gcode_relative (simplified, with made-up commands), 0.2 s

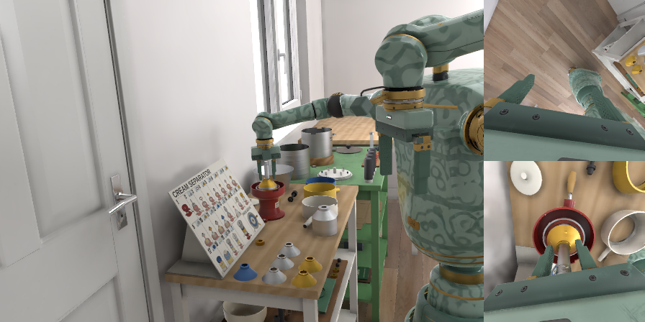R 429 -614 163, 0 1 -100, -99 12 0, 42. L 391 380 424, 0 0 -100, 0 -100 0, 110. Base. Camera 769 1092 662, -14 -96 -24, -98 16 -8

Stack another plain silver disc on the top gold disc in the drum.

T1 G91 G1 X0.3 Y-0.1 Z1.7
